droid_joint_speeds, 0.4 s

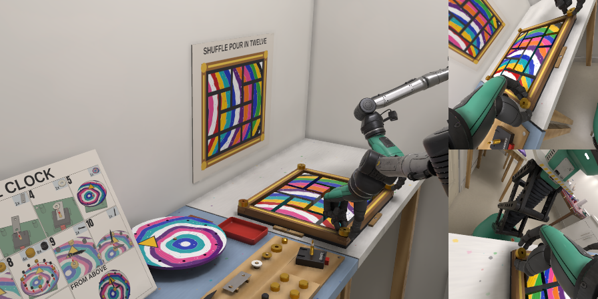R joints 85 45 -105 91 120 -83 -115, 372 -162 46, -2 2 -100, -90 44 3, 30, tips 15 24 125, 24 69 125, 7 69 126, -10 40 66, -22 39 60. L joints 76 77 -104 131 41 -36 38, 373 180 45, 1 -1 -100, -81 58 -2, 29, tips 15 -25 124, 23 -69 126, 7 -69 125, -10 -40 66, -21 -39 59. Torso joints 301. Base. Camera 47 1185 574, 52 -79 -32, -83 -56 1

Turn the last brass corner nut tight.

[0.12, -0.47, -0.17, -0.06, -0.44, -0.58, -1.07, 0.68, 0.000, 0.000, 0.000, 0.000, 0.000, 0.000, 0.000, 0.000, 0.000, 0.000, 0.000, 0.000, 0.000, 0.000, 0.000, -0.36, -0.47, 0.26, 0.18, -0.78, -1.57, 2.05, 0.69, 0.000, 0.000, 0.000, 0.000, 0.000, 0.000, 0.000, 0.000, 0.000, 0.000, 0.000, 0.000, 0.000, 0.000, 0.000, -0.001, 0.000, 0.000, 0.000]
